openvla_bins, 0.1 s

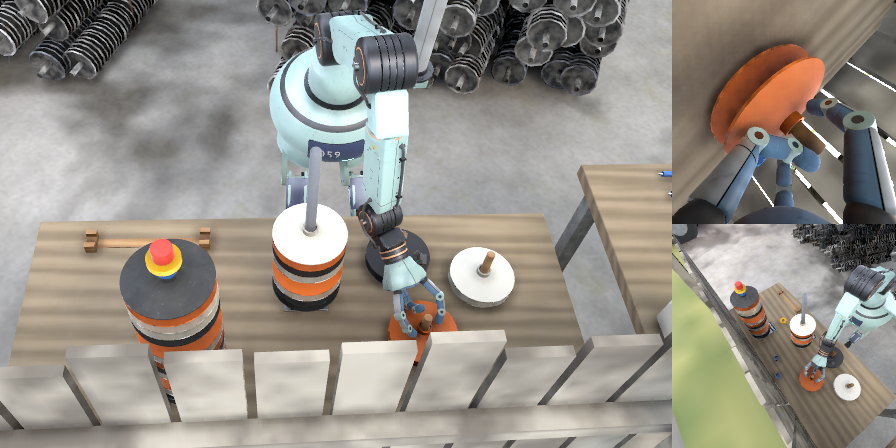R 183 214 1465, 36 93 11, 36 -3 -93, 53, tips 0 28 102, 33 18 147, -33 19 147. Base. Camera 1335, 7 -59 -80

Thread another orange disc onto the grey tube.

128 128 128 128 128 128 89 128 128 128 124 126 127 132 126 128 128 128 128
